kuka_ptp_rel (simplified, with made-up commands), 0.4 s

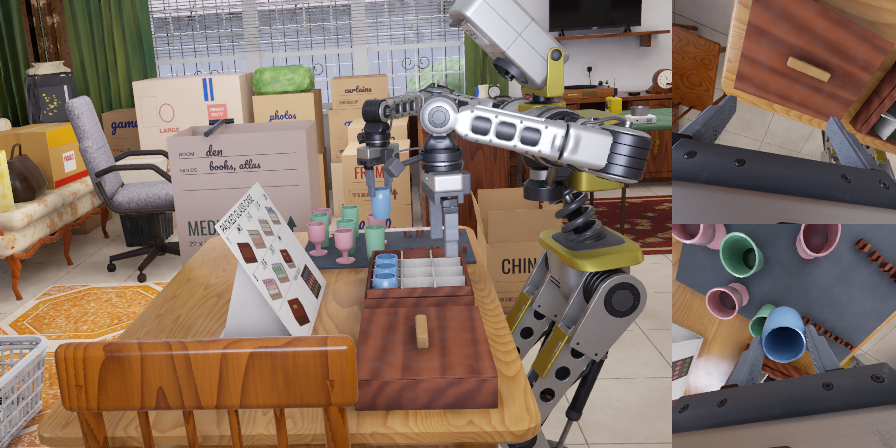R joints 108 68 -102 118 -82 91 -75, 376 -281 949, 0 0 -100, -82 -57 0, 50. L joints 123 82 -107 97 -84 105 -166, 377 460 1012, 0 0 -100, -3 -100 0, 110. Torso joints 362. Base. Camera 642 1634 1354, -7 -97 -25, -99 9 -6

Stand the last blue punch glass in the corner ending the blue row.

R: PTP_REL {A1 -0.49, A2 -17.37, A3 0.21, A4 -1.54, A5 2.29, A6 -3.92, A7 15.09}
R: GRIP(43.6)
